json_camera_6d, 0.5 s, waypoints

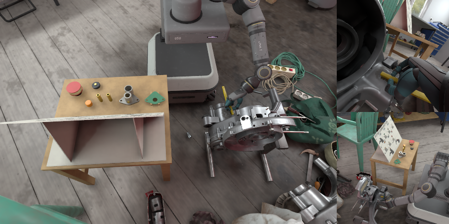R 294 -7 913, -11 83 55, -97 2 -24, 1, tips 15 29 90, 16 47 92, 6 38 52. Base. Camera 1099, -1 -48 -88
{"arm": {"position": [0.294, -0.007, 0.913], "rotation": [0.209, 0.563, -0.800, -0.971, 0.024, -0.237], "gripper": 0.001, "thumb": [0.015, 0.029, 0.090], "index": [0.016, 0.047, 0.092], "middle": [0.006, 0.038, 0.052]}, "base": [0.000, 0.000, 0.000]}

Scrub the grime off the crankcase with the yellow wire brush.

{"arm": {"position": [0.293, -0.009, 0.915], "rotation": [0.201, 0.568, -0.798, -0.974, 0.026, -0.227], "gripper": 0.000, "thumb": [0.017, 0.052, 0.074], "index": [0.021, 0.025, 0.072], "middle": [0.006, 0.038, 0.052]}, "base": [0.001, 0.000, 0.001]}
